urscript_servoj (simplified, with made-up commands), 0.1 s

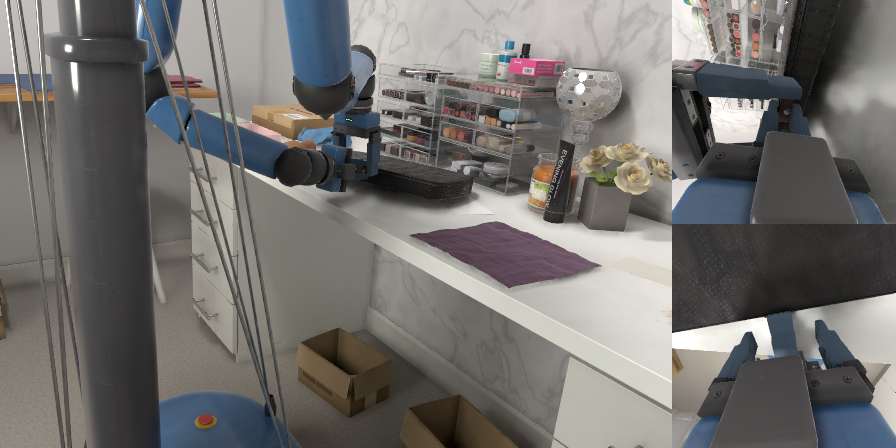R joints -47 25 74 -2 -96 30, 446 158 817, 7 2 -100, 28 -96 0, 85. L joints -33 -18 90 -94 -49 17, 467 164 806, 95 28 -16, -16 -5 -99, 20. Torso joints 672. Base. Camera -298 -920 1126, 52 79 -32, 85 -53 6
right: servoj([-0.8128, 0.4442, 1.2933, -0.0393, -1.6734, 0.5224])
right: rq_move(26)
left: servoj([-0.5738, -0.3226, 1.5676, -1.6388, -0.8472, 0.2940])
left: rq_move(202)
set_torso([0.672])
set_base([0.000, 0.000, 0.0000])

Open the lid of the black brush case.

right: servoj([-0.8098, 0.4531, 1.2747, -0.0391, -1.6635, 0.5198])
left: servoj([-0.5741, -0.3226, 1.5679, -1.6399, -0.8480, 0.2917])
left: rq_move(212)
set_base([0.000, 0.000, -0.0001])
